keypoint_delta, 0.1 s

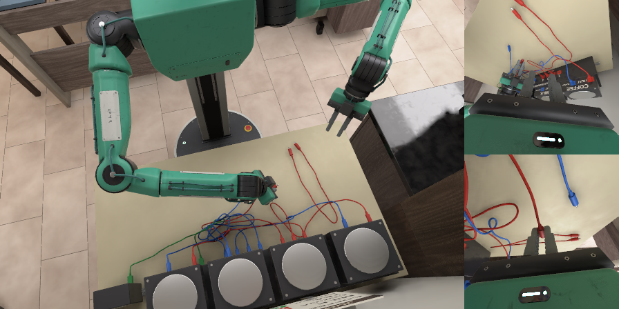R 99 1030 318, 44 87 24, -48 0 88, 12. L 289 839 448, -27 86 -43, 84 -1 -54, 26. Base. Camera 1098, -4 91 40, 100 4 0

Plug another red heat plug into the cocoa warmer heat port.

R486478503500500482519500466 L500500500
